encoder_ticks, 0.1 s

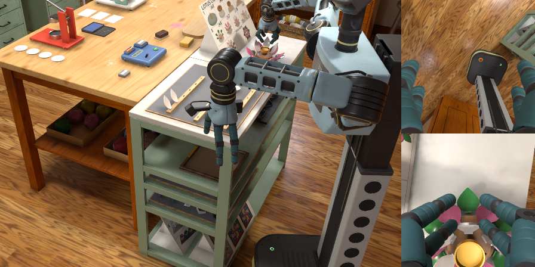R joints 57 116 -87 80 -97 59 -11, 168 -784 966, -12 -40 -91, -96 28 0, 27, tips 19 -22 131, 19 21 131, -19 22 131, -19 -22 131. L joints -15 128 26 99 -53 90 -53, 431 348 1190, 0 0 -100, 24 -97 0, 112, tips 19 66 131, 19 -66 131, -19 -66 131, -19 66 131. Torso joints 738. Base. Camera 491 1308 1918, -1 -81 -59, -100 -1 3
2694,3367,1061,2961,947,2723,1927,27,19,-22,131,19,21,131,-19,22,131,-19,-22,131,1879,3500,2341,3173,1445,3076,1442,112,19,66,131,19,-66,131,-19,-66,131,-19,66,131,738,0,0,2048

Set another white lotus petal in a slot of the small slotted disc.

2693,3365,1055,2962,947,2716,1931,27,19,-22,131,19,22,131,-19,17,130,-19,-18,130,1879,3500,2341,3173,1445,3076,1442,112,19,66,131,19,-66,131,-19,-66,131,-19,66,131,738,0,0,2048
